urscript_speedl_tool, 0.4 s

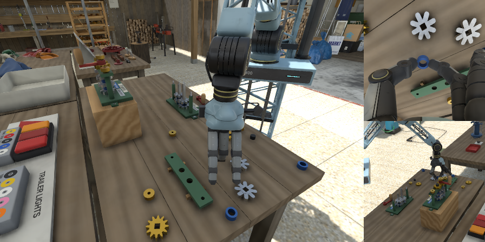R 105 371 433, 0 100 0, -4 0 -100, 20, tips 0 -26 175, 30 106 172, 0 18 177, -30 110 169. Base. Camera 436, -1 52 85, 100 2 0

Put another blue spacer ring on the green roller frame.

speedl(in_tool([-0.068, -0.204, -0.079, 0.02, -0.01, 0.52]), a=5)
rq_move(245)
set_thumb([0.000, 0.000, 0.000])
set_index([0.000, -0.003, 0.001])
set_middle([0.000, 0.000, 0.000])
set_ring([0.000, 0.000, -0.001])
set_base([0.000, 0.000, 0.000])
